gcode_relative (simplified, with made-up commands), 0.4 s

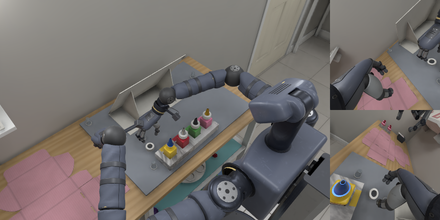R 526 137 966, -1 0 -100, 19 98 0, 53, tips 15 13 125, 24 81 125, 7 81 126, -10 40 66, -22 39 59. L 494 349 1113, 1 0 -100, -100 10 -1, 48, tips 15 -15 125, 24 -78 126, 6 -78 125, -10 -41 66, -21 -39 59. Base. Camera -85 600 1985, 50 -45 -74, -67 -74 1

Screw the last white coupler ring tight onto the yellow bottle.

T1 G91 G1 X0.3 Y1.2 Z-28.1 A0.3 B-0.2 C7.3 S53.5
T2 G91 G1 X0.0 Y0.0 Z0.0 A0.0 B0.0 C0.0 S47.5
